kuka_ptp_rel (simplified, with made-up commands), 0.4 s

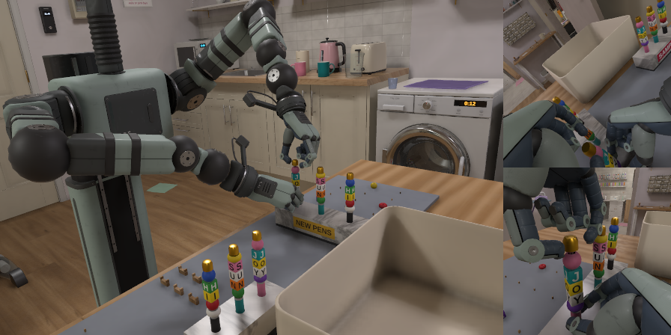R joints 89 24 79 98 22 23 -17, 540 103 67, -6 74 -67, 100 8 0, 2, tips 14 29 104, 14 48 105, 6 38 53, -8 36 47. L joints 139 29 38 108 26 -4 -16, 542 106 144, -6 -25 -97, -98 19 2, 17, tips 14 -19 91, 14 -60 91, 6 -37 62, -8 -34 55. Torso joints 642. Base. Camera 1003 -509 410, -65 69 -32, 74 67 -8

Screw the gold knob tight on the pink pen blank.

R: PTP_REL {A1 -0.08, A2 -0.09, A3 -0.06, A4 -0.11, A5 -0.09, A6 0.02, A7 -0.08}
R: GRIP(0.0)
R: SET_thumb({thumb_x 1.6, thumb_y 0.6, thumb_z 0.6})
L: PTP_REL {A1 -0.07, A2 -19.47, A3 6.10, A4 -1.63, A5 29.68, A6 1.53, A7 56.09}
L: GRIP(16.5)
